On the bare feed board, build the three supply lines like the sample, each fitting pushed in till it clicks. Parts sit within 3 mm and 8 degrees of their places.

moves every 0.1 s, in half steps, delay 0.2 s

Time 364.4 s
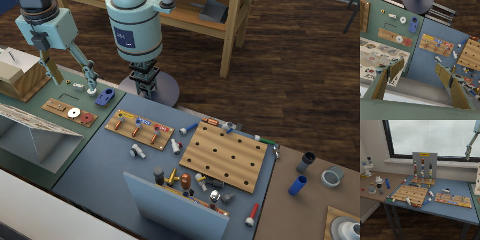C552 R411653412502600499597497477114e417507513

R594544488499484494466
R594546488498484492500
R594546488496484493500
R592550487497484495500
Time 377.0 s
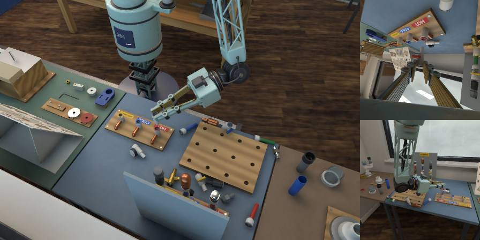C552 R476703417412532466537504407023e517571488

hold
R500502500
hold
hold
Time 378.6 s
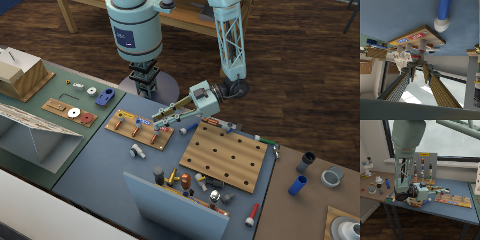C552 R476715418409526468533501406023e521586483

hold
hold
R495522499
hold
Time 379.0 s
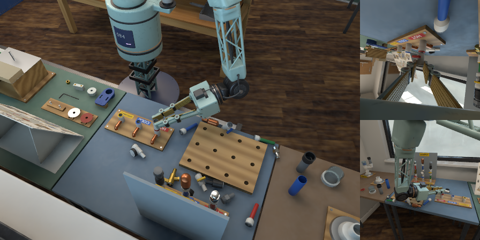C552 R476715418409527468533501406023e521586483

hold
R497516499
R497510499501500497500
R498504501
R500500500500500500500
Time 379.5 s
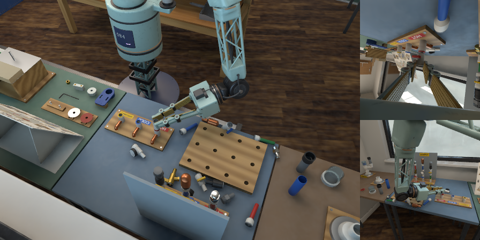C552 R476715418409527468533501406023e521586483

R500498500
hold
hold
hold
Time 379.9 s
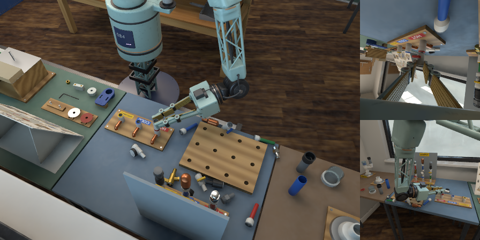C552 R476715418409527468533501406023e521586483

R500500500500500500514
hold
hold
hold
hold
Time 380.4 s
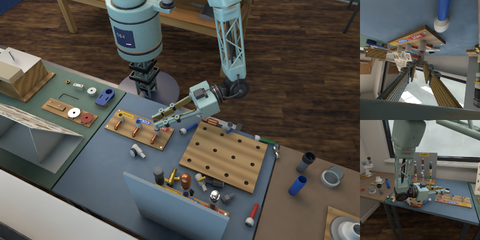C552 R476715418409527468533501406031e521586483

R505498501
R512492505
R527480510
R544470512503500498540
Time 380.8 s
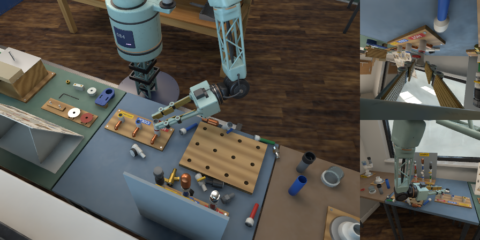C552 R476715418409527468533501406038e521586483

R578466511515492487540
R603470508527482478540
R618478501532476472540
R622492492533476469532
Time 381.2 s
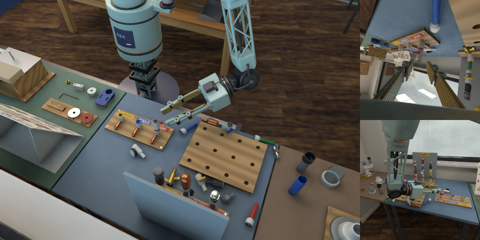C552 R489709420412534466538506408056e524579489

R622498488532478470500
R622502488532478470500
R623506485531478469500
R622508483531478469500
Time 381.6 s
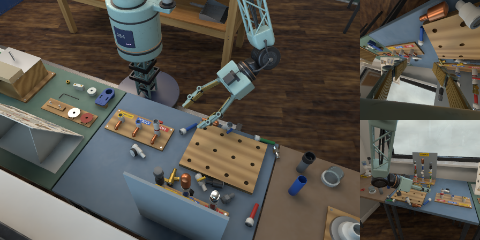C552 R515707419427558464555518418095e525565500

R624510482531476469500
R624514482531476469500
R622516483530476467500
R622520483531476466500
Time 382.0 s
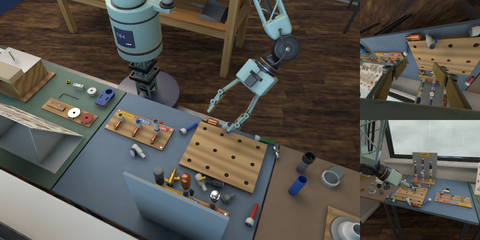C552 R542708416446578469570523433095e525562503

R619524483531476466500
R615530480533476465500
R602534481531476466500
R585536484529478470500
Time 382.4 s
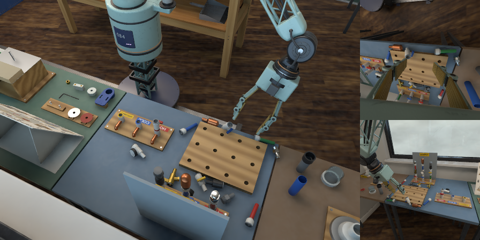C552 R565711414464591480583521449095e526568499

R561538490522482474500
R542536492517488477500
R520528495512492481500
R510522497509494488500
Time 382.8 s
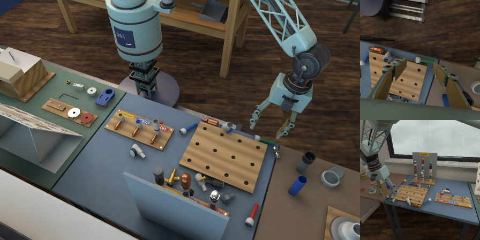C552 R584719411485599498593514467095e526581491

R500514500
hold
R500500500501500497500
R500502500
